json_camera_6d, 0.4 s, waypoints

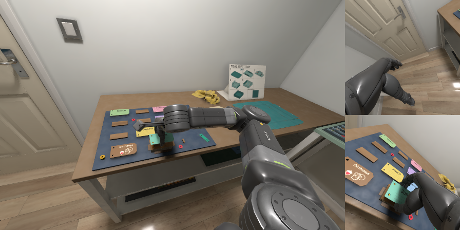R -56 99 514, -11 77 62, -30 -62 72, 53, tips 15 13 124, 24 81 125, 6 80 125, -10 43 56, -22 41 51. L -570 160 -7, -10 78 61, 60 54 -59, 96, tips 15 12 123, 21 -106 124, 4 -106 125, -13 -107 122, -28 -104 102. Base. Head -38 30. Camera 470, 11 -78 -61
{"right": {"position": [-0.056, 0.099, 0.514], "rotation": [-0.949, 0.103, -0.299, -0.295, -0.624, 0.724], "gripper": 0.053, "thumb": [0.015, 0.013, 0.124], "index": [0.024, 0.081, 0.125], "middle": [0.006, 0.080, 0.125], "ring": [-0.010, 0.043, 0.056], "little": [-0.022, 0.041, 0.051]}, "left": {"position": [-0.570, 0.160, -0.007], "rotation": [0.791, -0.309, 0.528, 0.603, 0.540, -0.587], "gripper": 0.096, "thumb": [0.015, 0.012, 0.123], "index": [0.021, -0.106, 0.124], "middle": [0.004, -0.106, 0.125], "ring": [-0.013, -0.107, 0.122], "little": [-0.028, -0.104, 0.102]}, "base": [0.000, 0.000, 0.000], "head": [-0.658, 0.527]}

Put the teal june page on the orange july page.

{"right": {"position": [-0.056, 0.102, 0.516], "rotation": [-0.949, 0.103, -0.298, -0.295, -0.624, 0.723], "gripper": 0.039, "thumb": [0.017, 0.031, 0.122], "index": [0.023, 0.072, 0.125], "middle": [0.006, 0.072, 0.123], "ring": [-0.010, 0.043, 0.056], "little": [-0.021, 0.041, 0.051]}, "left": {"position": [-0.570, 0.160, -0.007], "rotation": [0.791, -0.309, 0.527, 0.603, 0.540, -0.588], "gripper": 0.096, "thumb": [0.015, 0.012, 0.123], "index": [0.021, -0.106, 0.124], "middle": [0.004, -0.106, 0.125], "ring": [-0.013, -0.107, 0.122], "little": [-0.028, -0.104, 0.102]}, "base": [0.000, 0.000, 0.000], "head": [-0.657, 0.528]}
